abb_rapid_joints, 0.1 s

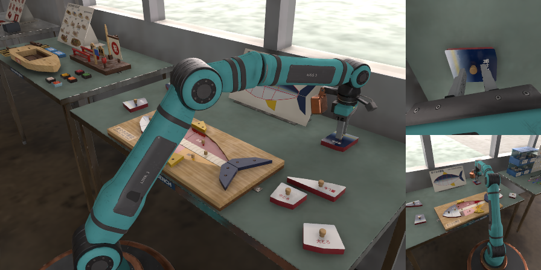R joints 35 31 69 0 80 -120, 794 -514 43, 0 0 -100, -100 8 0, 32. Base. Camera -371 -709 663, 72 49 -49, 55 -83 -3
MoveAbsJ [35.0,31.0,69.4,-0.1,79.5,-120.3], vmax, fine, tool0;
g_MoveTo 32.0;
Set_base [0.0,0.0,0.0];

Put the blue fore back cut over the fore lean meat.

MoveAbsJ [35.0,31.0,70.5,0.0,78.1,-120.3], vmax, fine, tool0;
Set_base [0.1,-0.1,0.0];
